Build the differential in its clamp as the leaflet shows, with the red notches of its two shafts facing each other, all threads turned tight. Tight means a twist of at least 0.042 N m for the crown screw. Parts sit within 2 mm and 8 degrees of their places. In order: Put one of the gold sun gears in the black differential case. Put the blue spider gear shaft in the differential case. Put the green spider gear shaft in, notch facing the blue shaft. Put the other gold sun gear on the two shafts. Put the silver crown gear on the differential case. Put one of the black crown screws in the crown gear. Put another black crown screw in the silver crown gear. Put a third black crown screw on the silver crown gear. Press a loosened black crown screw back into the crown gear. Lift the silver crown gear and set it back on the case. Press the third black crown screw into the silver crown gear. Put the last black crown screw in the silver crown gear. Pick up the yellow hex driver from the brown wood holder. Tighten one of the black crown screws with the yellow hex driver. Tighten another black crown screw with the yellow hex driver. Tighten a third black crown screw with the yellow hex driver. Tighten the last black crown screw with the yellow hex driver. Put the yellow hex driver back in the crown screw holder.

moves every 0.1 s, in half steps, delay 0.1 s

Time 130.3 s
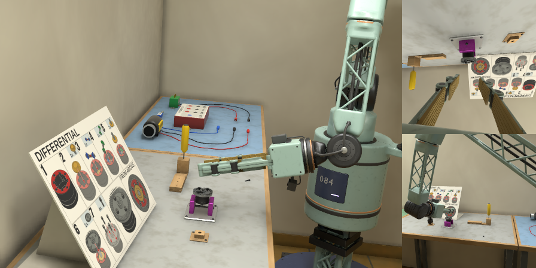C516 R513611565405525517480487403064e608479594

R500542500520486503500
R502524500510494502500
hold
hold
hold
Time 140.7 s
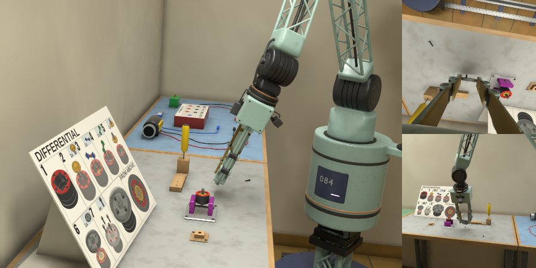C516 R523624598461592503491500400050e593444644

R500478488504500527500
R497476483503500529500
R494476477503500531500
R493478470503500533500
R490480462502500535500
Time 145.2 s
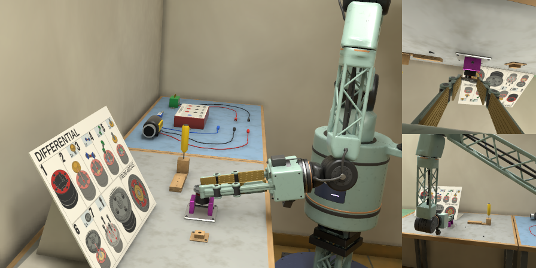C516 R513623565402521505495500400050e605490587

hold
hold
hold
hold
R500502500
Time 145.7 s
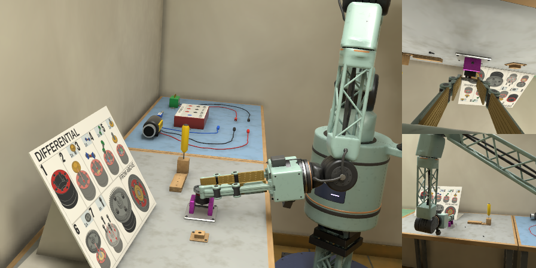C516 R513623565402521505495500400050e605491587

R498504500
R498504500
R500504500
hold
R500504500
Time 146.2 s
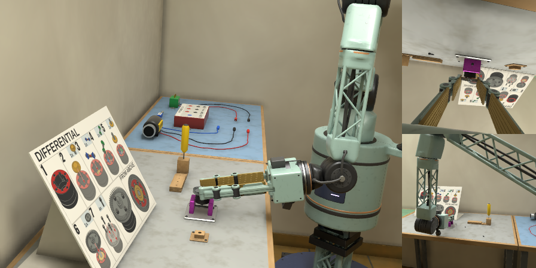C516 R513624565402521505495500400050e604492586

hold
R500502500
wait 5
R500502500500500500510
hold
hold
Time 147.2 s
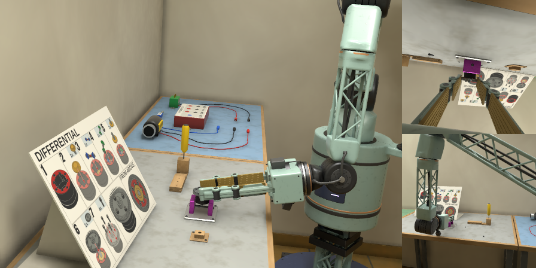C516 R513625565402521505495500400050e604492586

hold
hold
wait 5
R500480500
R500462500
R501452504494504497500
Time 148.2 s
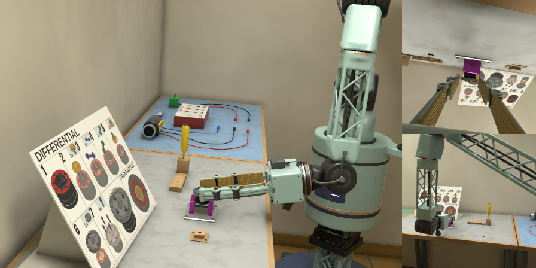C516 R513624565402520505495500400061e605491587

R501460508489512494500
R501474518479524491500
R502496523470534487500
R502504527460544485500
R503506529454548482469
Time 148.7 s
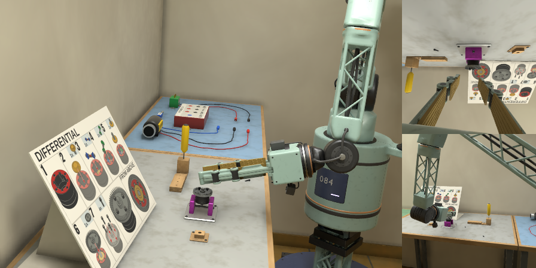C516 R513615568405527513483488402061e607480594

R503504531452550482500
R503504531451552480500
R503506531451554480500
R503504531451554480500
R503506531450554482500
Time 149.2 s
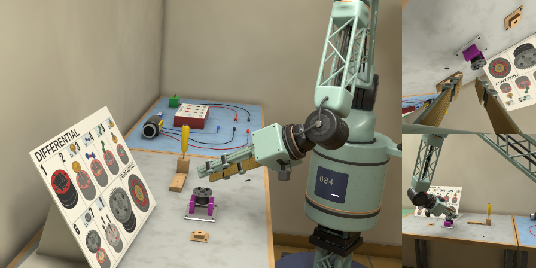C516 R515617577426554539435454439035e602471603

R503506533450556482500
R503506531450558482500
R501504531452560482500
R503504531454562482500
R503504533454562482500
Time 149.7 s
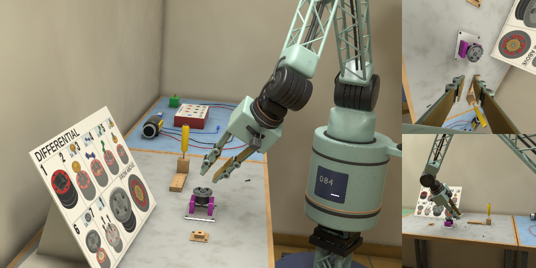C516 R516618584453579539413450498030e592461619

R503504533456562483500
R503504533458564483500
R503508531462566484500
R503510533464566484500
R503522529468562487500
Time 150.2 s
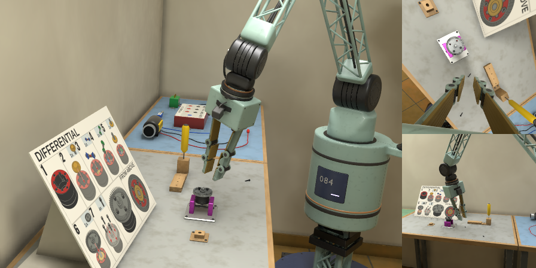C516 R517620592484596522428474564030e582453638

R501532529474556488500
R501526520481542491500
R502510514489526494500
R505500507494512497500
R500500502
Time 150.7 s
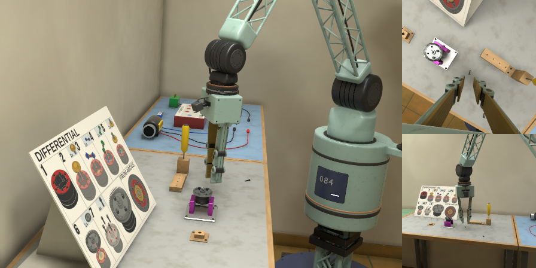C516 R518625598499600501469499595030e575451649

hold
hold
hold
hold
hold
R500516500500500500485
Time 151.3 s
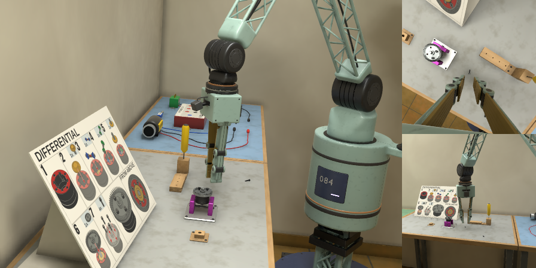C516 R518625599500600500470500595030e575450649

R500534500
R500550498500502500500
R502552500500504500500
R500538500
R502520500
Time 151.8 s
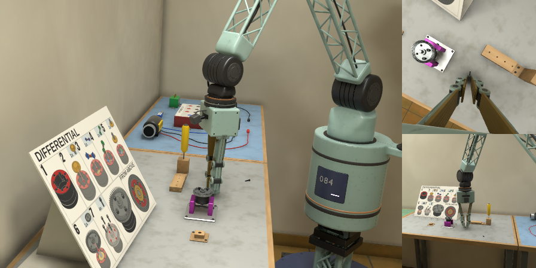C516 R518634598500600500471500596015e571455645

hold
R500502500
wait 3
R500500500500500500493
R500500500500500500493
R500500500500500500485
hold
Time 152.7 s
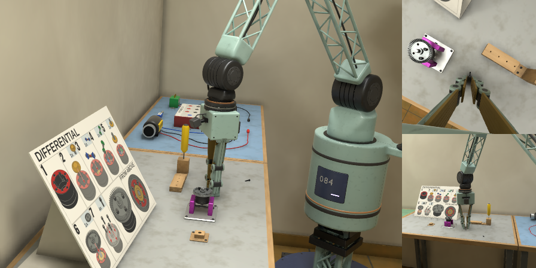C516 R518637599500600500472500596015e569457644

hold
hold
hold
hold
hold
hold
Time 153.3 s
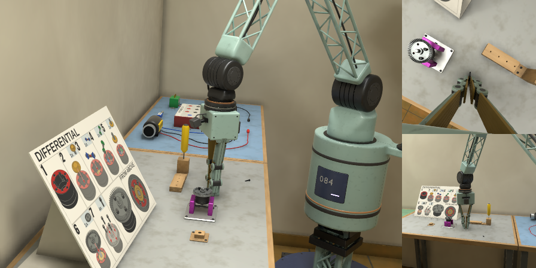C516 R518637599500600500472500596005e569457644

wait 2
R500488500
R500470500
R500446500500498500500
R500432498502494500500
R501436492508484501500
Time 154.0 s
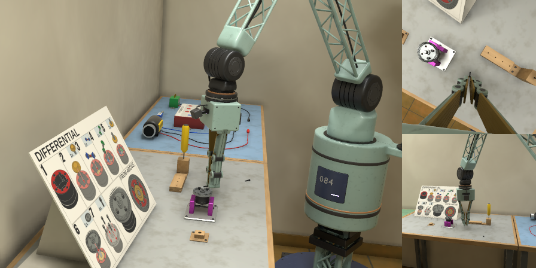C516 R518629599500600500470500596005e573453647

R498452486515470505500
R498474477523454506500
R499486471529442509500
R499492469533438511500
R499490469536436514500
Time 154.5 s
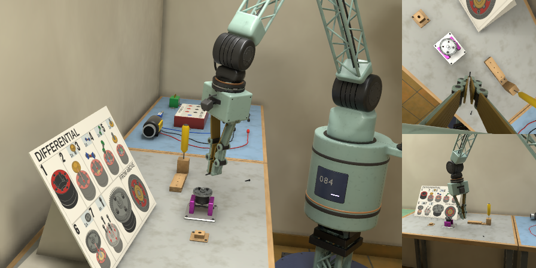C516 R518619593492598516437483576005e580451643

R497490467538436514500
R497492467540438515500
R497490467542440517500
R499490467544440517500
R499488467546442518500
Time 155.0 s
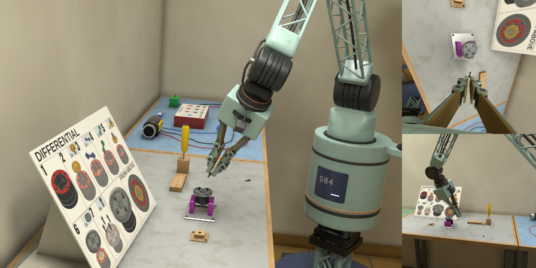C516 R517615585466586537412457518005e590458625

R499490467548444518500
R499490467549444520500
R500490465551444521500
R500490465551446521500
R499490467551450521500
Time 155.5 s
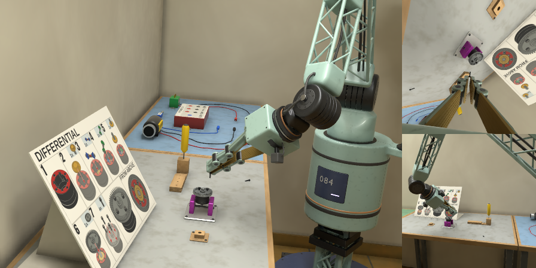C516 R517612576433560544426452452005e601467608

R499490467551452521500
R498492465553452521500
R500494465553452523500
R499500467549454522500
R501524470545460522500
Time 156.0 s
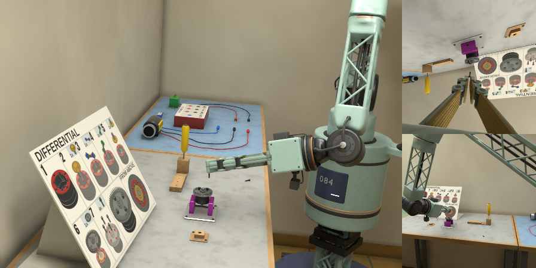C516 R516609567408528529465477409005e610478594

R498546473540466519500
R500540478528474515500
R500518488517484509500
R501506496508492503500
hold
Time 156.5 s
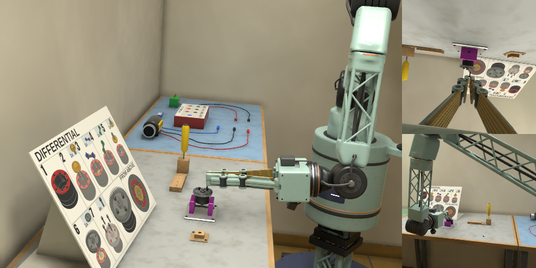C516 R516616562401510511488499401005e609493583

hold
hold
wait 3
R500506500
R500512500
R500514500
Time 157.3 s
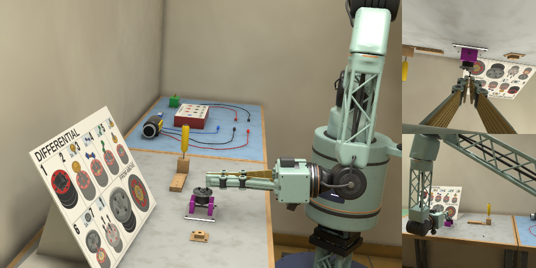C516 R516617562401510511489500401005e609494583

R502510500
R500508500
R500506500
R500504500
R500502500
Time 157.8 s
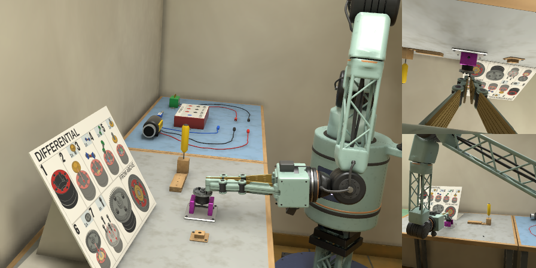C516 R516619562401510511489500401005e609497582

R500502500
hold
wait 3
R500502500
R500506500
hold
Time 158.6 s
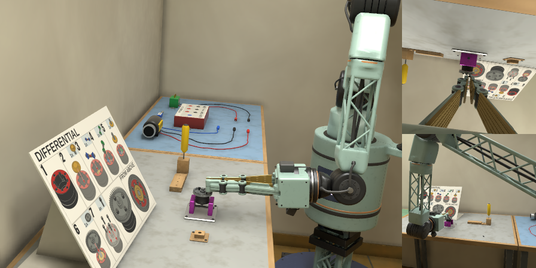C516 R516620562401510511489500401005e609497581

hold
hold
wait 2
R498500500500500500510
R498500500500500500507
R500500500
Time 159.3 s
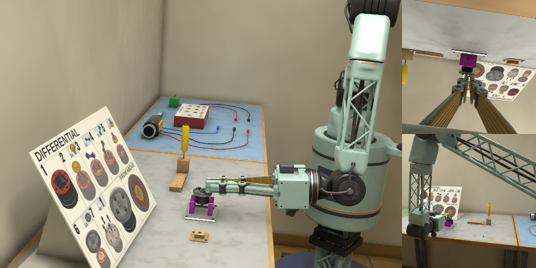C516 R516620562401510510489500401006e608498581

hold
hold
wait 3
R500482500500500498517
R502466502498502498500
R508470515491508494500
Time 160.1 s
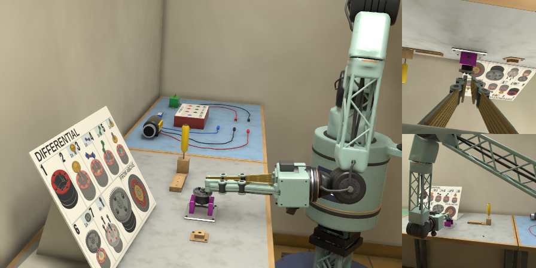C516 R516619562401510510490500401013e609496582

R512490526485516490500
R520498542477526482500
R526504555467534476500
R528504561462540474500
R528506563458544471500
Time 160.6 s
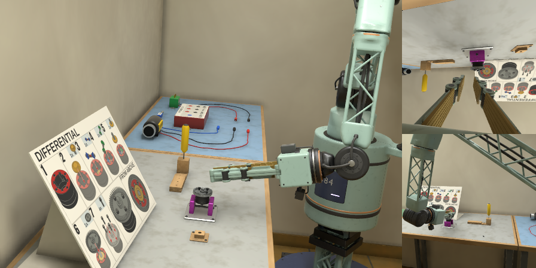C516 R521616572408528526468482407030e612484589

R530506564456548471500
R530506564454548470500
R530506564454550472500
R532504564454554472500
R532506562454556474500
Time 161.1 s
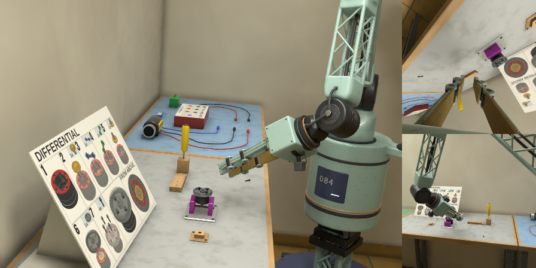C516 R529617588430558541432462437030e609465607

R530504564453558476500
R530504562455558476500
R530504562457560477500
R530504562457562479500
R530504564459564481500
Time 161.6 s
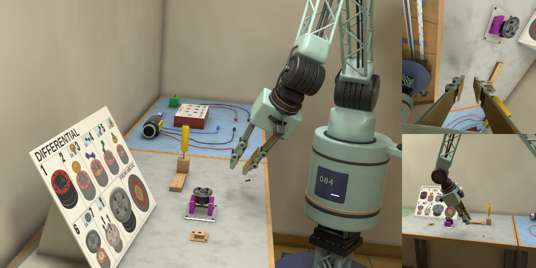C516 R537619605464586537407463497030e601449631

R530504564462566484500
R528506561464568486500
R528508563467570489500
R528510563469568489500
R527520557473562492500
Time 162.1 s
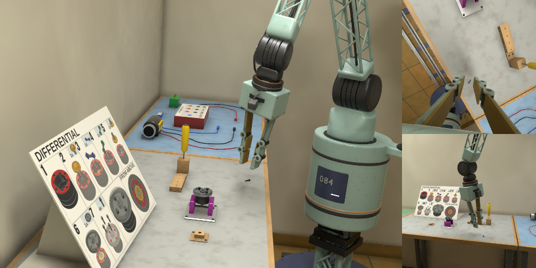C516 R547621623493599514428486567030e595438655

R524528551479556493500
R519522535487540496500
R510508524494524497500
R506500511498512498500
hold
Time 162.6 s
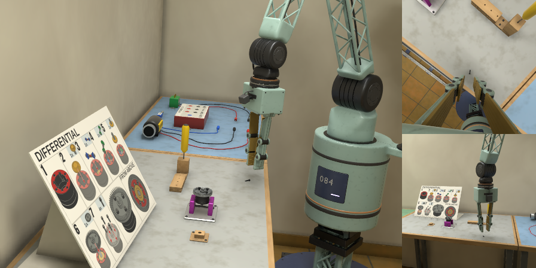C516 R551625633499600500458500591030e592435667

hold
hold
hold
hold
hold
R500516500500500500484
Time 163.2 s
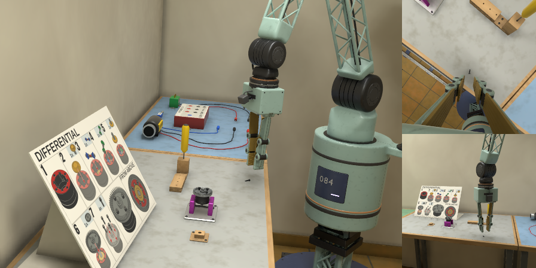C516 R551625633500600500459500591030e592435667

R500534500
R500548500
R502550500
R500538500
R500520500
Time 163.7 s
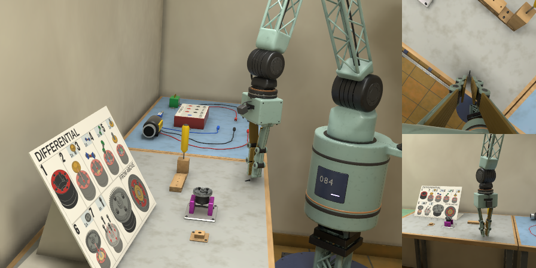C516 R552633634500600500459500591014e584440661

R500506500
hold
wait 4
R498500498
hold
R498500500
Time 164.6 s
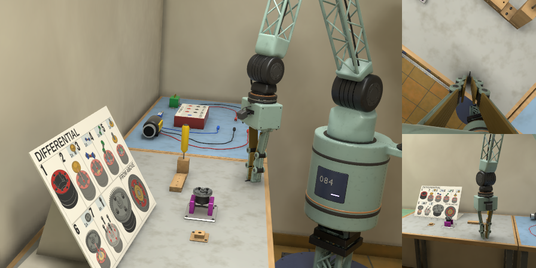C516 R552637633500600500459500591014e583441659

hold
hold
hold
R500500500500500500486
hold
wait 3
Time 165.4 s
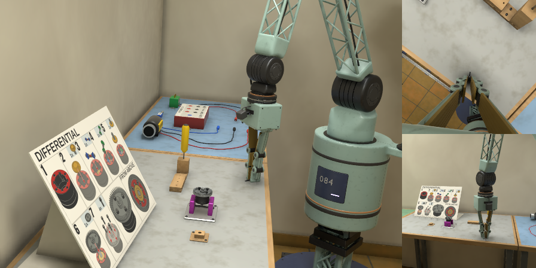C516 R551637633500600500459500591011e583442659

hold
hold
hold
R500476500
R500454498500498500500
R495446491502488500500
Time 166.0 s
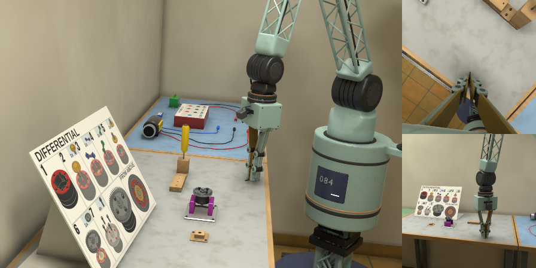C516 R551635633500600500459500591005e584440661

R487458478506476501500
R480468462514456502500
R468476446519440507500
R464478437525430510500
R462478435526428512500
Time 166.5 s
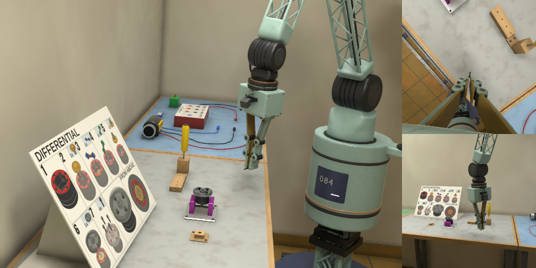C516 R547624626497600508433492574005e592437660

R462478435530426515500
R460478435532428517500
R460478433536430518500
R460476433537430520500
R460476433541432523500
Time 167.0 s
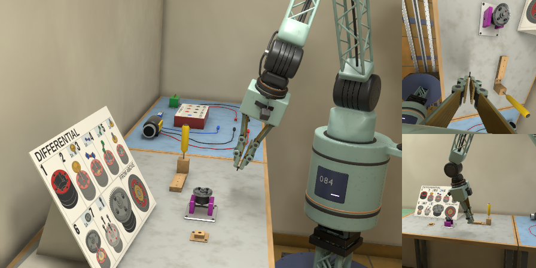C516 R538618610478594525405473518005e598443642

R460476433543436525500
R461478431544438527500
R463476431544440527500
R462474433546442530500
R460476433545444532500
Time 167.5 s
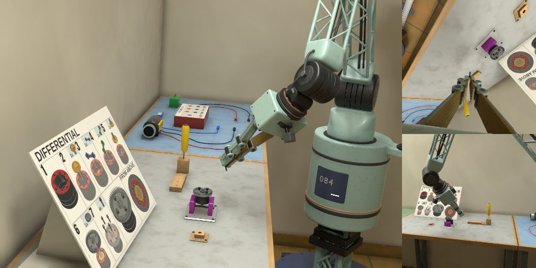C516 R526610590440572535425465445005e605453622

R460476433545446532500
R463478431545448532500
R464486433545452534500
R466500436541456535500
R471530445534464530500
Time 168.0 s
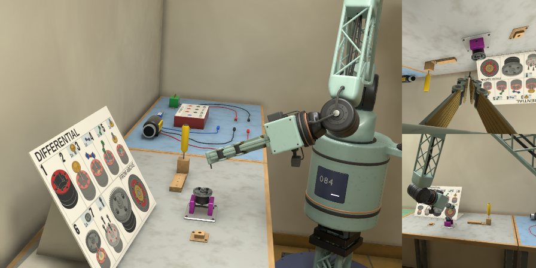C516 R515604572412540524467484407005e609466605

R478556458525472522500
R488558476514482514500
R495544491507490507500
R500524498
R500510500
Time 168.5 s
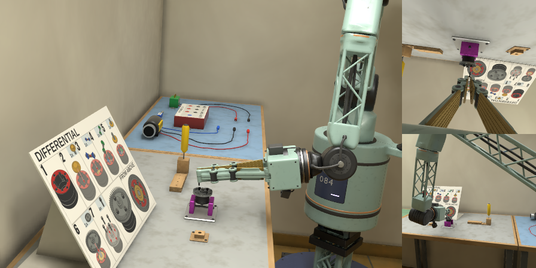C516 R510614562403520511489500401005e605486590

hold
hold
hold
hold
hold
R500506500
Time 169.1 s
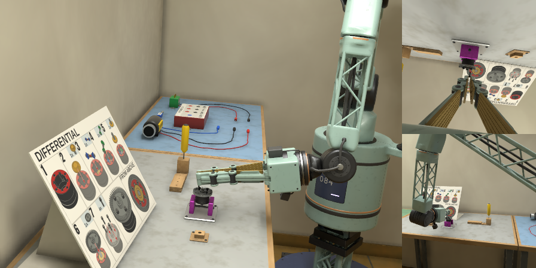C516 R510615563403521510490500401005e605486590

R500512500
R498514500
R498510500
R500508500
R502506500
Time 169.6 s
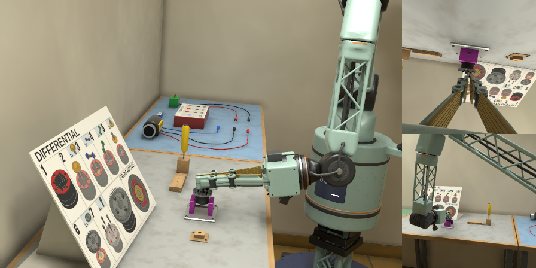C516 R510618562403520510489500401005e604488588

R500506500
hold
hold
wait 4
R500502500
R500504500
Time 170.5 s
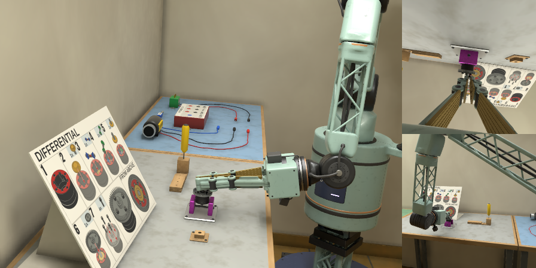C516 R510619563403521510490500401005e604489588

R500504500
hold
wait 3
R502502500
hold
R500502500
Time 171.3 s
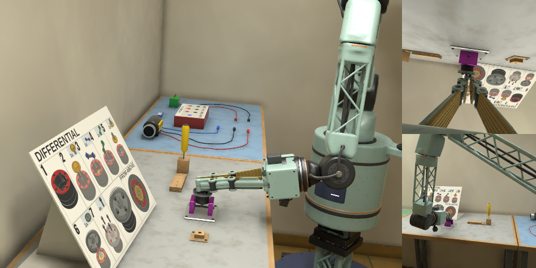C516 R510620563403521510490500401005e604490588

hold
hold
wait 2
R500500500
R500498500
hold
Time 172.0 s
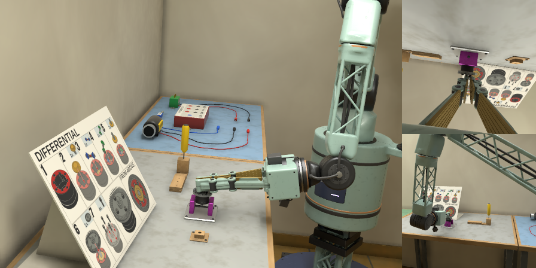C516 R510620563403521510490500401005e604490587

hold
hold
R500500500500500500510
R500500500500500500507
hold
hold
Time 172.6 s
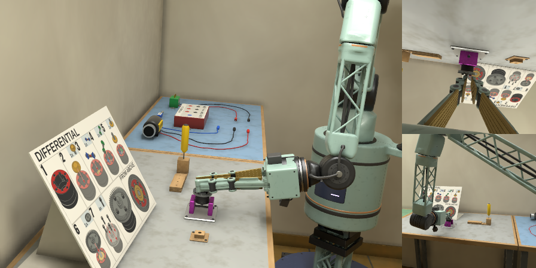C516 R510620563403521510490500401014e604490588

hold
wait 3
R500486502498500500533
R499472508496504499500
R496472522490514496500
R492480535481524493500
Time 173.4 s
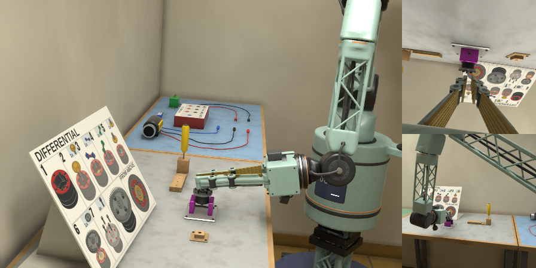C516 R510618563403521510489499401014e605487589

R487478553471538489500
R485472566461548488500
R484470572456554487500
R484470572454556486500
R484472572454558486500
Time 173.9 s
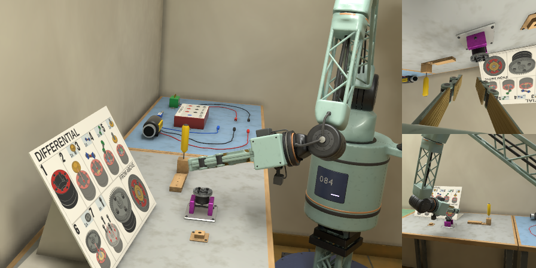C516 R507610578414536536454473415046e601475600

R484472574452560486500
R484470574450560486500
R484470574449562488500
R484470572449562488500
R484470572451562488500
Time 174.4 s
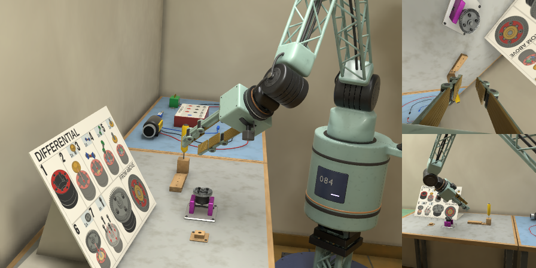C516 R503602598445566551417453471046e591459622

R484468572451564490500
R484470572453566490500
R484470574453566490500
R484470572455566491500
R486472571457566493500
